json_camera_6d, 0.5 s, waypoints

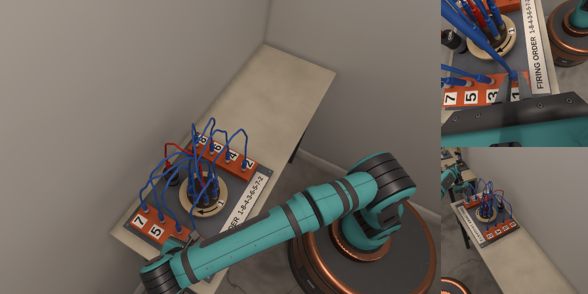R -75 278 911, 25 -8 96, 91 36 -21, 15. Camera 1014, 2 -54 -84
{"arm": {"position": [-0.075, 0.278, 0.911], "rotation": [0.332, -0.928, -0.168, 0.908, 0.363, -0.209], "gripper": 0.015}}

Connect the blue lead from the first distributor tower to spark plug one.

{"arm": {"position": [-0.073, 0.285, 0.926], "rotation": [0.333, -0.929, -0.163, 0.907, 0.363, -0.213], "gripper": 0.000}}
